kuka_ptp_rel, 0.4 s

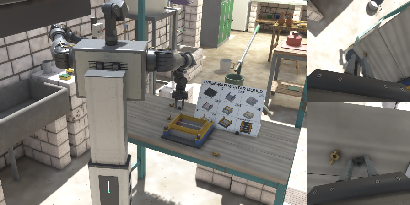R joints 75 23 -121 47 -53 13 -54, 611 -353 876, 0 0 -100, -8 -100 0, 36. L joints 99 28 -115 129 -69 -6 26, 399 199 1073, 0 0 -100, 31 -95 0, 20. Torso joints 916. Base. Camera -1524 -359 1933, 90 8 -43, 10 -100 1

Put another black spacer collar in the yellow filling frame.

R: PTP_REL {A1 0.00, A2 -0.02, A3 -0.01, A4 -0.08, A5 -0.01, A6 0.07, A7 -0.03}
R: GRIP(0.0)
